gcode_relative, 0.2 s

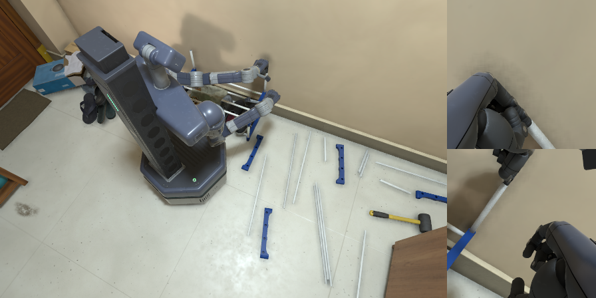R 540 -202 373, 33 10 -94, 90 28 34, 18, tips 17 24 106, 17 70 107, 6 43 74, -10 40 66, -22 39 59. L 675 -61 416, 48 1 -88, -85 -24 -47, 0, tips 21 -44 80, 18 -45 124, 7 -43 74, -10 -40 66, -22 -38 60. Base. Camera -304 -717 1586, 31 36 -88, 69 -72 -5

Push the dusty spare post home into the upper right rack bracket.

T1 G91 G1 X0.0 Y0.0 Z0.0 A0.0 B0.0 C0.0 S17.8
T2 G91 G1 X1.9 Y-1.8 Z8.6
T2 M100 (index) 0.9 0.8 -1.0
